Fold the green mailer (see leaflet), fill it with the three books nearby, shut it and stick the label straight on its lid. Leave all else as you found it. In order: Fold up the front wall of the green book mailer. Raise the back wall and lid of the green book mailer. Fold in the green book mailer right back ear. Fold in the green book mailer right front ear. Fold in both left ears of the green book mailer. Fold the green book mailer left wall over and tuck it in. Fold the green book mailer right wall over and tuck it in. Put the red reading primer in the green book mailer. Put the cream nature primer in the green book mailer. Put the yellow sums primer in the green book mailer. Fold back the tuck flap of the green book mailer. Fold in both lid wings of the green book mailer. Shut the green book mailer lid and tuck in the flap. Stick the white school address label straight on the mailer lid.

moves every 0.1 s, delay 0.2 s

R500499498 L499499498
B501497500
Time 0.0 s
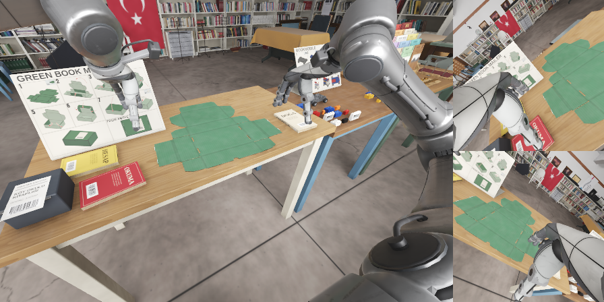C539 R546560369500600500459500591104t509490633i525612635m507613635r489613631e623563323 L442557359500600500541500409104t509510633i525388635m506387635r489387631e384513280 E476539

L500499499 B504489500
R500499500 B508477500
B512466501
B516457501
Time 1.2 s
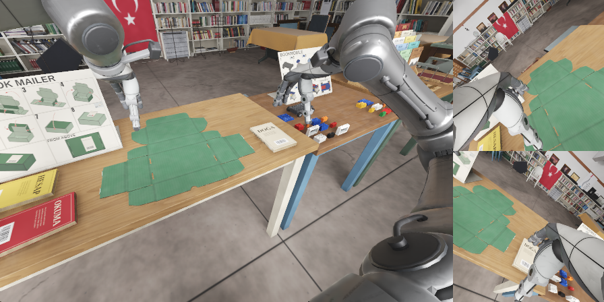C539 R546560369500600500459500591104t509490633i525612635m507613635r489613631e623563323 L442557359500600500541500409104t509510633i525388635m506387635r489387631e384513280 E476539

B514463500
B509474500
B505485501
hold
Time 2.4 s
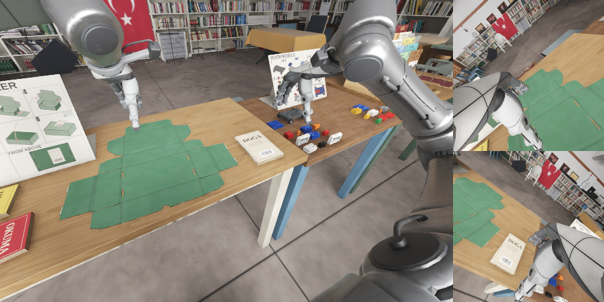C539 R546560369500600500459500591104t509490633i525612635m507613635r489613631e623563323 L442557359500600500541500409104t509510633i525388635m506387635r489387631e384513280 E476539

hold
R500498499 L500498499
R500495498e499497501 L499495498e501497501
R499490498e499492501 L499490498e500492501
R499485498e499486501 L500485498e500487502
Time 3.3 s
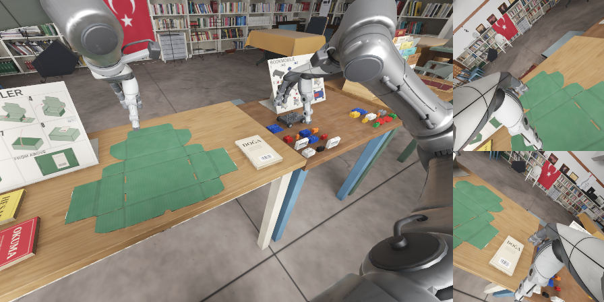C539 R546559369500600500459500591104t509490633i525612635m507613635r489613631e623563323 L442557359500600500541500409104t509510633i525388635m506387635r489387631e384513280 E476539

R499476498e499478501 L499476498e501480501
R499479498e499480501 L500478498e501481501
R499481498e499482501 L500481498e501482502
R500479498e499481501 L499480499e501481502
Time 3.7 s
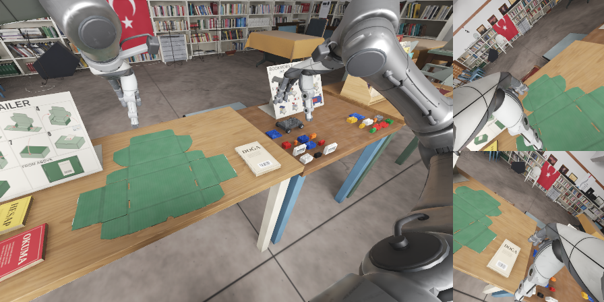C539 R546557369500600500459500591104t509490633i525612635m507613635r489613631e623561323 L442555359500600500541500409104t509510633i525388635m506387635r489387631e384512280 E476539

R500479498e499481500 L499479499e500481502
R500477498e499478501 L499476498e501479501
R499479499e499480501 L500479498e501481501
R499480499e499482501 L500481498e501483502
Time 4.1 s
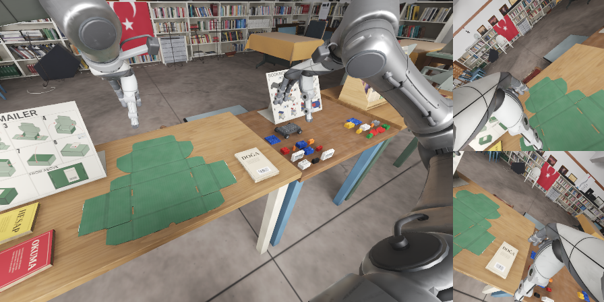C539 R546558369500600500459500591104t509490633i525612635m507613635r489613631e623562323 L442555358500600500541500409104t509510633i525388635m506387635r489387631e384512280 E476539

R500479499e499481501 L499480499e501482502
R500479498e499480501 L499479499e501481501
R499480498e499481501 L500480498e501482501
R499480498e499482501 L500481498e501483502
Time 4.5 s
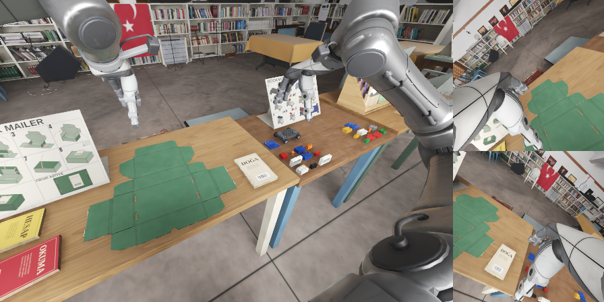C539 R546558369500600500459500591104t509490633i525612635m507613635r489613631e623561323 L442555359500600500541500409104t509510633i525388635m506387635r489387631e384512280 E476539

R500480498e499482501 L499481498e500483502
R500480498e499482501 L499480498e500482502
R499478498e499480501 L499477498e501480501
R499478498e499480501 L500478498e501481501
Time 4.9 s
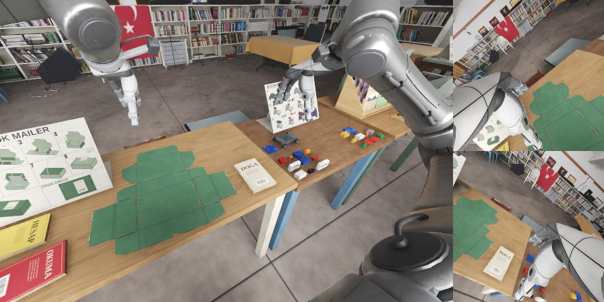C539 R546558369500600500459500591104t509490633i525612635m507613635r489613631e623562323 L442556358500600500541500409104t509510633i525388635m506387635r489387631e384512280 E476539

R500480498e499481501 L500480498e501482502
R500479499e499481501 L499480499e501481502
R500478499e499480501 L499479499e501481502
R499478498e499480501 L499479498e501481502
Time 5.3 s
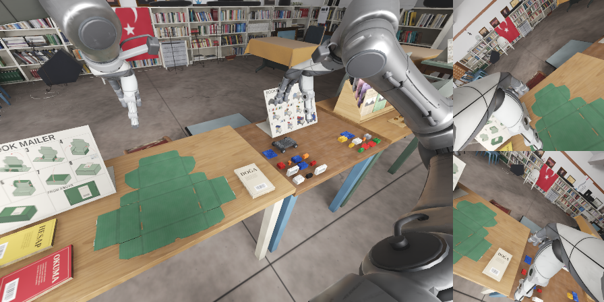C539 R546558369500600500459500591104t509490633i525612635m507613635r489613631e623562323 L442556358500600500541500409104t509510633i525388635m506387635r489387631e384512280 E476539

R499481498e500482500 L500481498e500482502
R499485498e500485500 L499485498e500484502
R500490498 L499490498e500490502
hold
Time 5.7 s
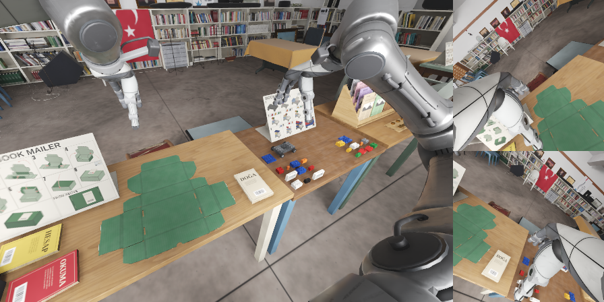C539 R546560369500600500459500591104t509490633i525612635m507613635r489613631e623563323 L442557358500600500541500409104t509510633i525388635m506387635r489387631e384514280 E476539

L500498499
hold
hold
hold
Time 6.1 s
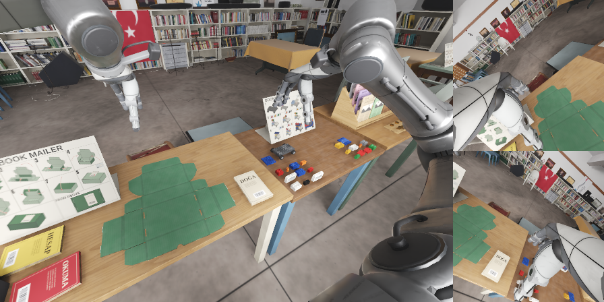C539 R546560369500600500459500591104t509490633i525612635m507613635r489613631e623563323 L442557358500600500541500409104t509510633i525388635m506387635r489387631e384513280 E476539

E507503
E529514
E559528
E582539
E584540
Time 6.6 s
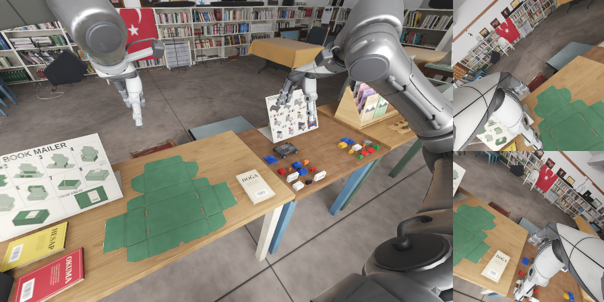C541 R555559366500600500465500594104t509490633i525612635m507613635r489613631e629563315 L450557362500600500535500406104t509510633i525388635m506387635r489387631e387513287 E479541

E563530
hold
hold
hold
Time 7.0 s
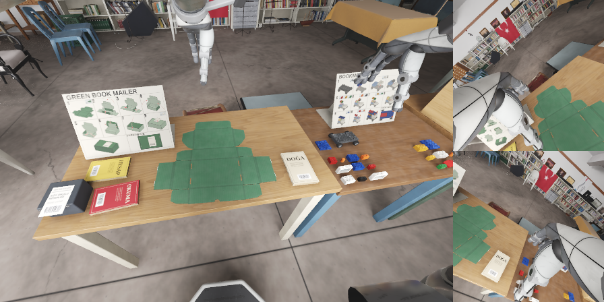C550 R595556344500600500496500600104t509490633i525612635m507613635r489613631e649560272 L494554373500600500504500400104t509510633i525388635m506387635r489387631e411510322 E498549

hold
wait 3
L499499498500500499500
L503502495498500496500
L508505491496500492500e498505501
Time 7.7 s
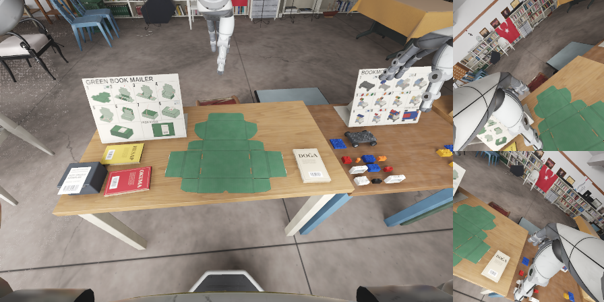C550 R598556341500600500499500600104t509490633i525612635m507613635r489613631e651559268 L498554373500600500501500400104t509510633i525388635m506387635r489387631e414510324 E500550

L514508486493499487500e496506501
L520508481490498481500e493509501
L525508475486496476500e490514502
L529505469482494471500e488515501
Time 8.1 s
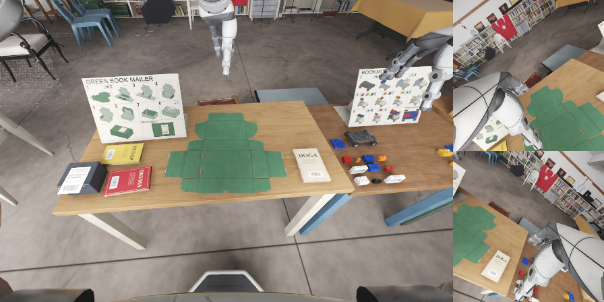C550 R598556341500600500499500600104t509490633i525612635m507613635r489613631e650559268 L506557368519598490501490401104t509510633i525388635m506387635r489387631e412512325 E500550

L532499465477492466500e484517500
L532490464471488463500e483520500
L530480466465484460500e483524500
L526469472459480458500e479525498
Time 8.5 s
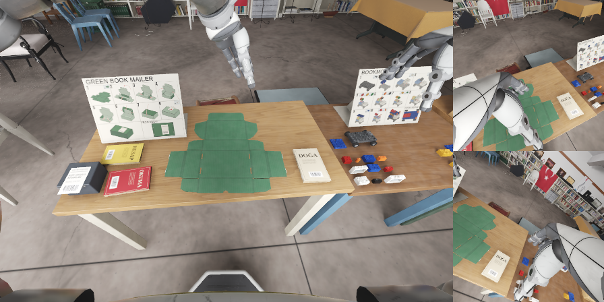C550 R598556341500600500499500600104t509490633i525612635m507613635r489613631e651559268 L521556353562571467501457409104t509510633i525388635m506387635r489387631e406518324 E500550

L519460482453477457500e478527497
L509454497447474457500e478529496
L498453514440471457500e478531495
L486457530434469458500e479530494
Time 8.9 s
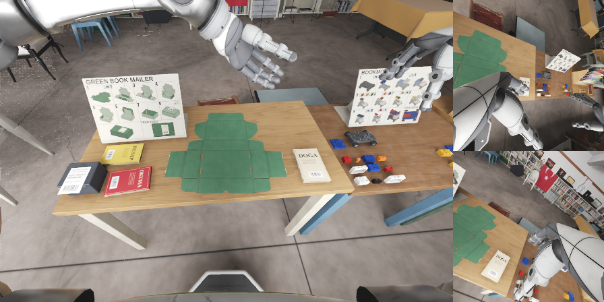C550 R598556341500600500499500600104t509490633i525612635m507613635r489613631e651559268 L532540345594509468489417445104t509510633i525388635m506387635r489387631e397527323 E500550

L477467542431469460500e483530495
L472480548430471462500e486529496
L472494547430474464500e493528499
L474509543431477467500e498524501
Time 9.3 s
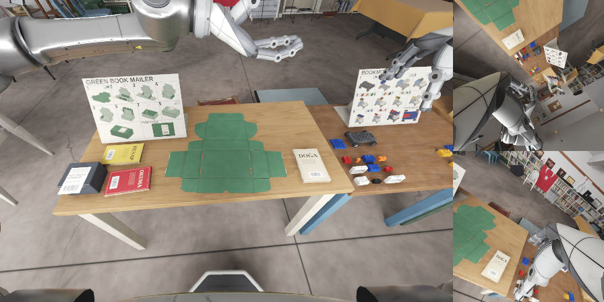C550 R598556341500600500499500600104t509490633i525612635m507613635r489613631e651559268 L525521363580452536444419518104t509510633i525388635m506387635r489387631e390536320 E500550

L476521536433478469500e500524502
L477534530435479472500e501525502
L477547523437478475500e501524501
L475559516439476479500e501523501
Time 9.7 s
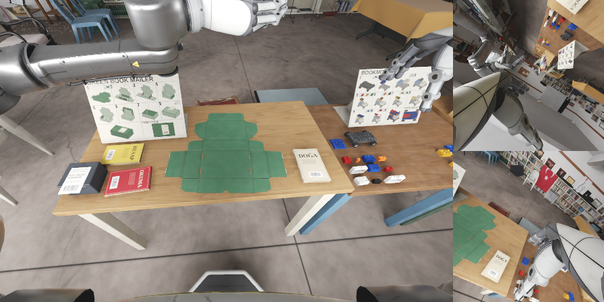C550 R598556341500600500499500600104t509490633i525612635m507613635r489613631e651559268 L512531385538502592408500538104t509510633i525388635m506387635r489387631e389544320 E500550

L472568508442475484500e499523499
L469573498446475488500e496524496
L468573489450475492500e497524496
L468569481455476496500e496521495
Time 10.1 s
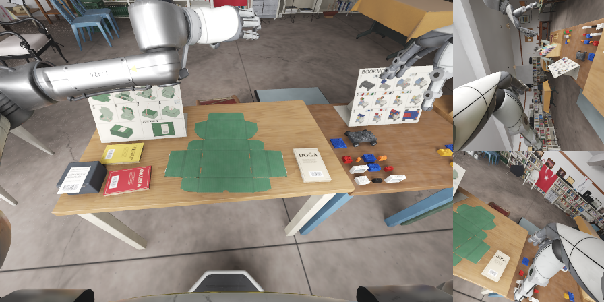C550 R598556341500600500499500600104t509490633i525612635m507613635r489613631e651559268 L500561388517569571408537486104t509510633i525388635m506387635r489387631e388554319 E500550

L471561476460479499500e496518495
L475549474467482501500e497516495
L479540474473485502500e498513496
L483529478479489503500e498509497
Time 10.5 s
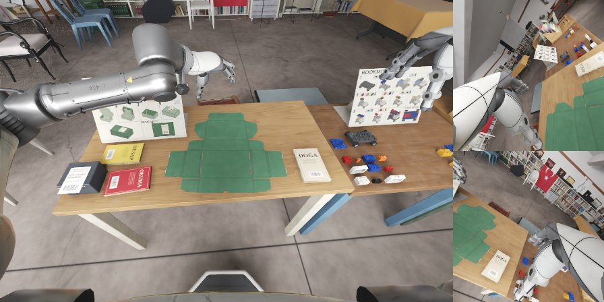C550 R598556341500600500499500600104t509490633i525612635m507613635r489613631e651559268 L488589378505597524421518441104t509510633i525388635m506387635r489387631e385563316 E500550

L488520483485493503500e500506499
L493510489491496502500e501503500
L497503495
hold
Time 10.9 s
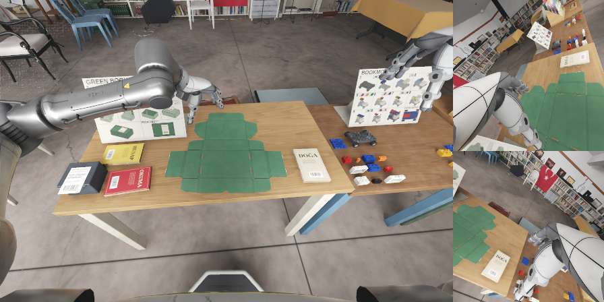C550 R598556341500600500499500600104t509490633i525612635m507613635r489613631e651559268 L482599370500600501429501430104t509510633i525388635m506387635r489387631e384566315 E500550

hold
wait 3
L498499498
hold
L498499498
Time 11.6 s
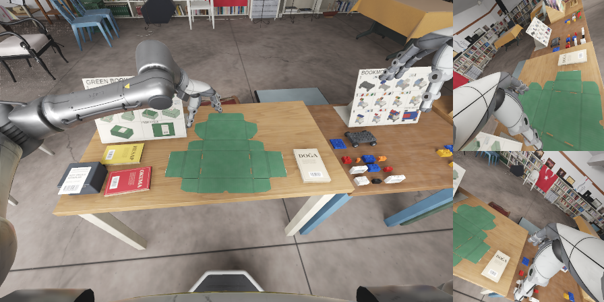C550 R598556341500600500499500600104t509490633i525612635m507613635r489613631e651559268 L482599370500600500429500430104t509510633i525388635m506387635r489387631e384566315 E500550

hold
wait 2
Ri499500500m500495500r500499500
Ri496500500m499469495r499481501
Ri494500500m499443473r499449488
